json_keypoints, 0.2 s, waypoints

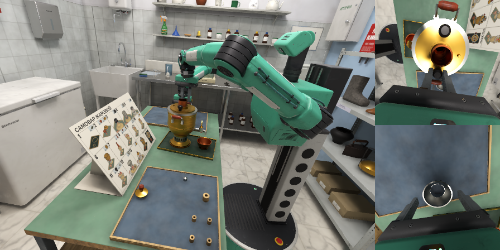R 563 -237 89, 0 0 -100, -98 21 0, 102. L 547 -46 250, 0 1 -100, 96 -27 0, 24. Base. Camera 557 852 541, -3 -90 -44, -100 0 8
{"right": {"points": [562.9, -237.4, 209.1, 622.3, -249.8, 88.9, 503.0, -224.2, 89.3]}, "left": {"points": [547.3, -47.4, 370.0, 568.2, -52.3, 249.9, 526.0, -40.6, 250.1]}, "base": [0.0, 0.0, 0.000]}

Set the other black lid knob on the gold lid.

{"right": {"points": [563.1, -237.4, 208.9, 622.6, -249.9, 88.8, 503.2, -224.2, 89.0]}, "left": {"points": [547.6, -46.9, 367.0, 566.7, -51.2, 246.9, 528.2, -40.5, 247.0]}}
